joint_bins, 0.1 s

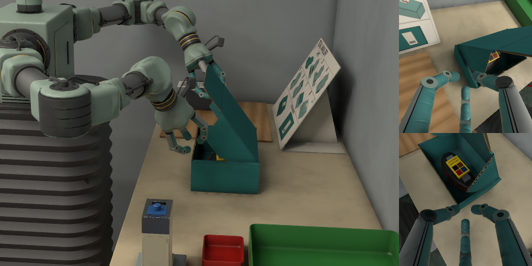R joints 88 63 -88 132 -120 64 -60, 452 -166 149, 37 48 -79, 49 -83 -28, 26, tips 0 -21 146, 18 10 146, -18 10 147. L joints 93 63 -90 126 -119 63 -33, 500 193 173, 46 -45 -77, -2 -87 49, 27, tips 0 23 147, 18 -11 146, -18 -10 146. Torso joints 315. Base. Camera 515 -1665 707, -3 94 -34, 100 4 3

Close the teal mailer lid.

135 128 125 127 135 136 110 46 128 128 128 128 128 128 128 128 128 134 122 125 116 134 134 134 58 128 129 128 129 128 128 127 127 128 127 128 128 128
